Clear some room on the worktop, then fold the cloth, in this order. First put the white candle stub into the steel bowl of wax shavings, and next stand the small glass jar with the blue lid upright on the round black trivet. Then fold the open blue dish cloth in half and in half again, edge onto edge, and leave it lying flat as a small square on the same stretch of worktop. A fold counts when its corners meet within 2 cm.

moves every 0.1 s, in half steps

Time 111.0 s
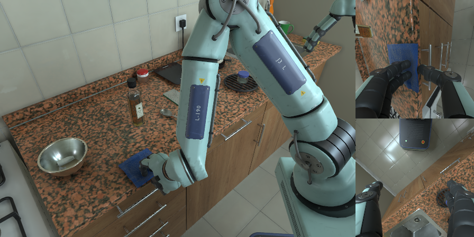C539 R643590467500600500400500507152t500408677i515590678m485590678e694517394 L474661376458577549550564442014t500518676i515482678m485482678e523531380

L503496497t500495500i500505500m500505500e505490481
L505496496t500495500i500505500m500505500e508486476
L504496494t500495500i500505500m500506500e506488478
L503496497t500495500i500506500m500506500
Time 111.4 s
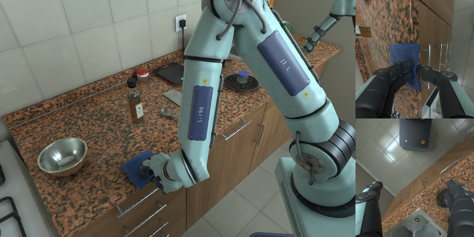C539 R643590466500600500400500507152t500408677i515590678m485590678e694518394 L474660375458577549550564442002t500512676i515488678m485488679e524528376

L500496500497502499500t500495500i500506500m500506500
L497490508491502493500t500495500i500506499m500506499
L493482514486500486500t500495500i500507499m500507499
L489478515483498485500t500498499i500503499m500503499
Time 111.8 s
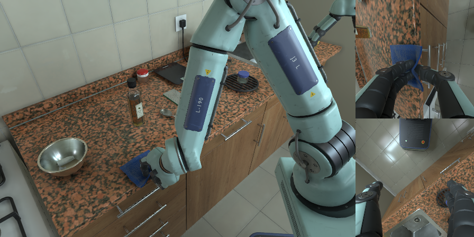C539 R643590467500600500400500507152t500408677i515590678m485590678e694518394 L473658376464582543554557438000t500511678i515491680m485491680e530523373

L487478511484498487500t500494498i500506498m500506498
L487480511484500487500t500490495i500509496m500509496
L486482514484500487500t500488495i500510496m500510496e524484490
L486482514484498487500e517494521
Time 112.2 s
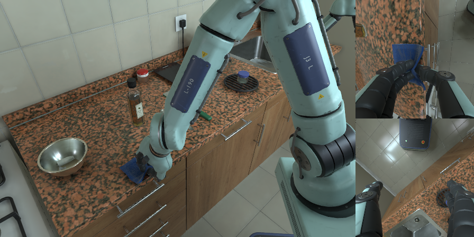C539 R643590466500600500400500507152t500408677i515590678m485590678e694518394 L471654379472590533559544432000t500511678i515491679m485491679e537518367

L486484514484498487500e514504552
L486484514484498487500e512512575
L486482519483498485500e510522591
L482480524479500480500e507532598
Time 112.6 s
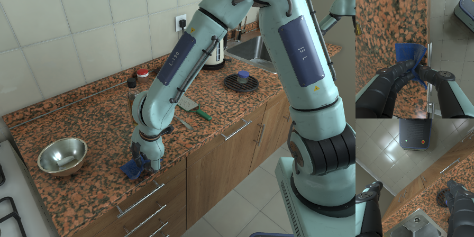C539 R643590466500600500400500507152t500408677i515590678m485590678e694517394 L468650382481596522563529428000t500511678i515492679m485492679e540520382

L475484529473500476500e496542594
L471490531471498475500e484552586
L471500531471498475500e474564586
L472510533473498476500e467578584
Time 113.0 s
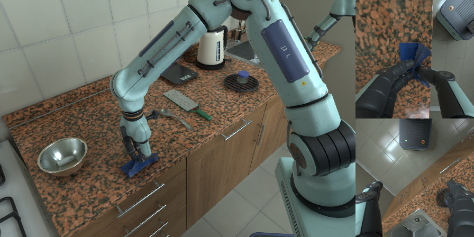C539 R643590466500600500400500507152t500408677i515590678m485590678e694518394 L462649388499600501567501426000t500511678i515492679m485492679e538530401

L472518533477498479500
L473524530480498482500
L477526524483498485500
L482522520487498490500
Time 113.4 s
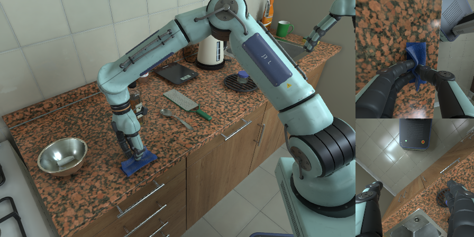C539 R643590467500600500400500507152t500408677i515590678m485590678e694518394 L457654393512598486567482428000t500512678i515492679m485492679e530547414

L488516513493500494500i500508497
L496506506497500499500
hold
hold
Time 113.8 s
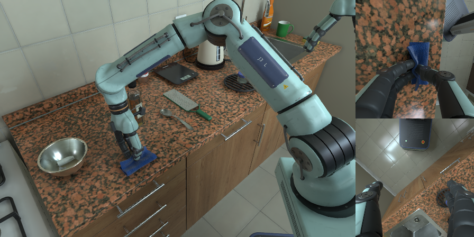C539 R643590466500600500400500507152t500408677i515590678m485590678e694518394 L456655395513598484567479429000t500512678i515492679m485492679e528551416

L500500500
hold
Lt500488495m500508497
Lt500495496i500502498m500502498
Lt500506498i500491499m500491499
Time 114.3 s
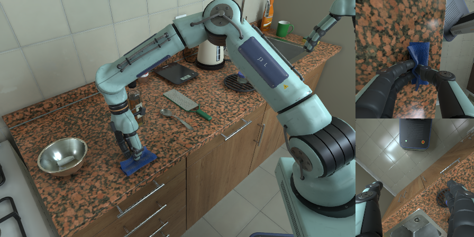C539 R643590467500600500400500507152t500408677i515590678m485590678e694518394 L456655395513598484567479429000t500512677i515492678m485492678e528551416

Lt500514499i500483500m500483500
Lt500516500i500482500m500482500
Lt500510500i500489500m500489500
hold
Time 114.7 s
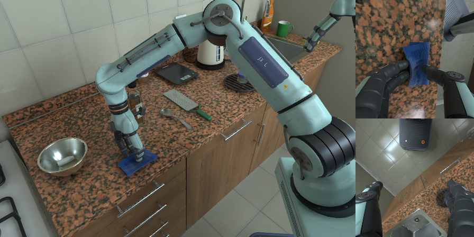C539 R643590467500600500400500507152t500408677i515590678m485590678e694518394 L456655395513598484567479429029t500526677i515475678m485475678e528551416

Lm500499500
L501498502
L496494506509500507500
L491486510519498514500
L494470507519490516500
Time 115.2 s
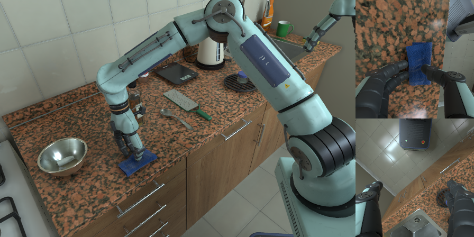C539 R643590467500600500400500507152t500408677i515590678m485590678e694518394 L455654396509599490568487428030t500527677i515474678m485474678e529547413

L497462503517478515500
L503468503513470510500e523472493
L508478503506466504500e520488507
L512488504502464499500e514500514
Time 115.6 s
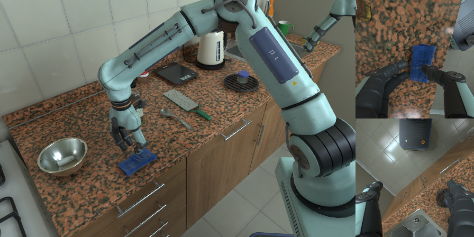C539 R643590467500600500400500507152t500408677i515590678m485590678e694517394 L456648397502600500582499442030t500527677i515474678m485474678e534541411

L512494504499462498500e511508517
L513496501499462498500e512510519
L514498503501462497500e509510518
L513498501501462497500e507512519
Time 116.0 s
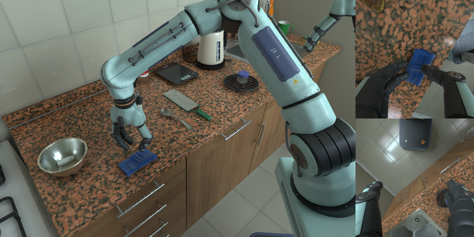C539 R643590467500600500400500507152t500408677i515590678m485590678e694517394 L458647398503600501594498467030t500527677i515474678m485474678e536542415

L514498503500462496500
L514498503499464496500
L514498503499464496500
L516496502501462497500
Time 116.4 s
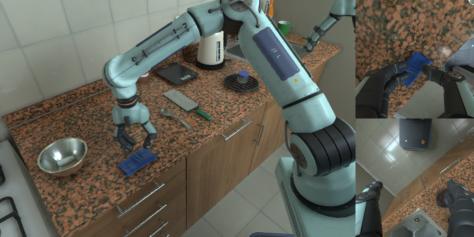C539 R643590467500600500400500507152t500408677i515590678m485590678e694517394 L461646399505600502600495494030t500527677i515474678m485474678e538545419

L515496500501462497500
L514498503499462496500e510516520
L512498504499464496500e509520522
L514498503501464497500e510516520
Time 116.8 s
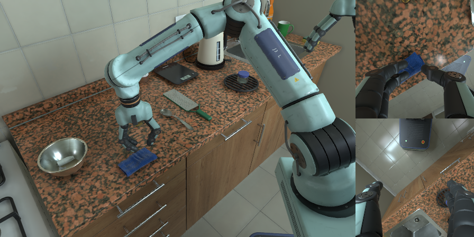C539 R643590467500600500400500507152t500408677i515590678m485590678e694518394 L464646399506600503597493522030t500527677i515474678m485474678e540548423

L516496502501462497500
L515496500500462496500
L514498503499464496500
L514498503499462498500
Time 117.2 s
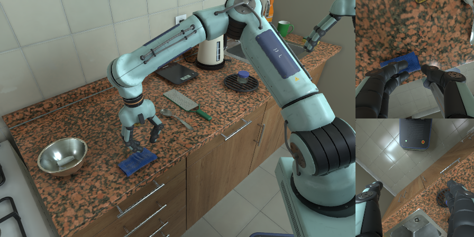C539 R643590467500600500400500507152t500408677i515590678m485590678e694517394 L467645399507600505587491548030t500527677i515474678m485474678e542550426

L514498503501464497500
L512496502501466497500
L511498500499472498500e506518515
L507500502499484498500
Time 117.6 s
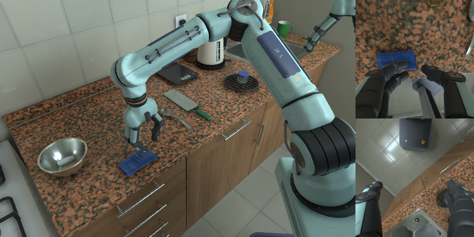C539 R643590466500600500400500507152t500408677i515590678m485590678e694518394 L470644400507600507572490568030t500527677i515474678m485474678e545553429

hold
hold
L499500498500500500500
L498500501
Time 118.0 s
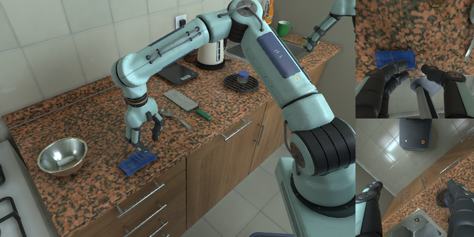C539 R643590466500600500400500507152t500408677i515590678m485590678e694518394 L470644400507599507571490570030t500527677i515474678m485474678e545554430

L481506505499510503500
L461512509497520503500
L445518513496526506500
L437518514495530509500
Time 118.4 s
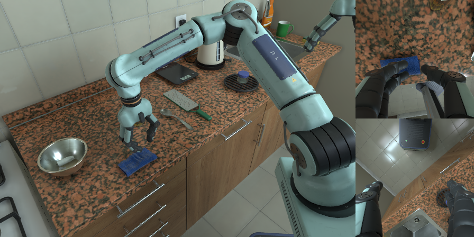C539 R643590467500600500400500507152t500408677i515590678m485590678e694518394 L463647402506600504579493561030t500527677i515474678m485474678e540556429

L439518515495530509500e470528499
L448516514497526508500e475528501
L461520509497520508500e481522501
L472522505498514505500e486518501
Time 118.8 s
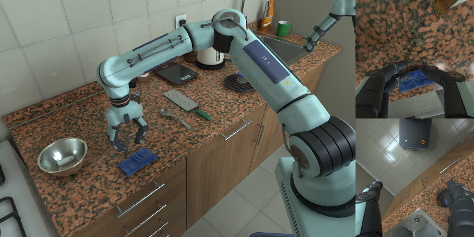C539 R643590467500600500400500507152t500408677i515590678m485590678e694518394 L452651405501600500589499545030t500527677i515474678m485474678e534562428

L486528503499508503500
L494532500
L503528497
L508518493
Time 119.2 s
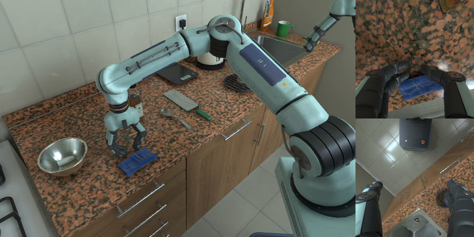C539 R643590467500600500400500507152t500408677i515590678m485590678e694517394 L450657405501600500591500542030t500527677i515474678m485474678e532565429

L511508489
L514502486
L513498484
L512498487
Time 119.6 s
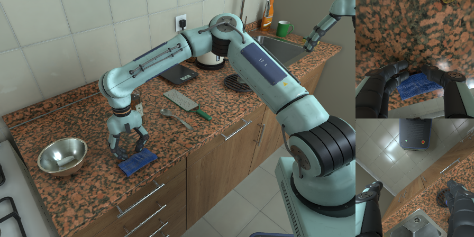C539 R643590467500600500400500507152t500408677i515590678m485590678e694517394 L452658402500600500591500542030t500527677i515474678m485474678e533564429

L508500493
hold
hold
hold
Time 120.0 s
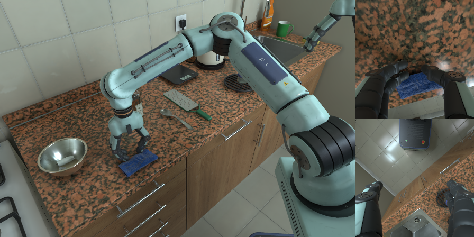C539 R643590467500600500400500507152t500408677i515590678m485590678e694517394 L453658401500600500591500542030t500527677i515474678m485474678e534564429

L495488504
L492476507500498500500
L498462501500490500500e508490499
L509458490500480500500
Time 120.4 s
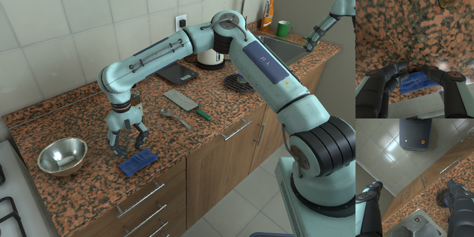C539 R643590467500600500400500507152t500408677i515590678m485590678e694517394 L452654402500600500589500545030t500527677i515474678m485474678e534562429

L522472479500472500500
L529492471500466500500
L534502465500464500500
L534502465500464500500
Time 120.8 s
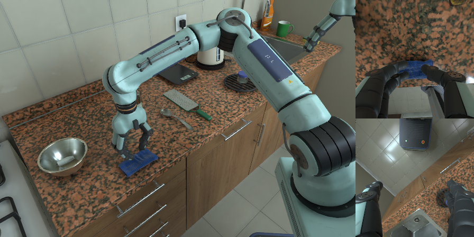C539 R643590467500600500400500507152t500408677i515590678m485590678e694518394 L459650395500600500574500567030t500527677i515474678m485474678e538561430

L531500469500466500500e511510513
L528502472499470498500e507514512
L523502476499474498500
L518504480500480500500
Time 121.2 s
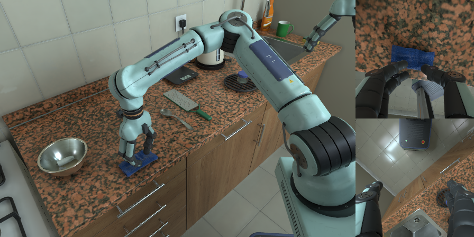C539 R643590467500600500400500507152t500408677i515590678m485590678e694517394 L464651389500600500558500581030t500527677i515474678m485474678e540563432

L514510486500486500500
L508516493500492500500
L503522497
L502522499
